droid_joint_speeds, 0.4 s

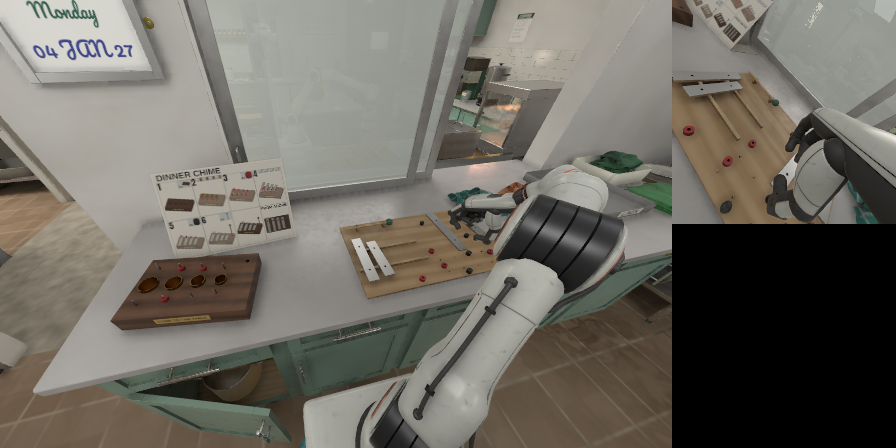R joints 59 28 78 16 88 -121, 498 -434 1034, 4 3 -100, 91 42 5, 28, tips 23 32 154, 23 101 156, 9 62 105, -14 57 94, -30 56 85. Torso joints 486. Base. Camera 24 136 1563, 75 -16 -64, -21 -98 0

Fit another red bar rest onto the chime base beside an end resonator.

[0.20, 0.56, -0.79, -0.15, 0.28, -0.02, 0.79, 0.000, 0.000, 0.000, 0.000, 0.000, 0.000, 0.000, 0.000, 0.000, 0.000, 0.000, 0.000, 0.000, 0.000, 0.000, 0.000, 0.000, 0.000, 0.000]
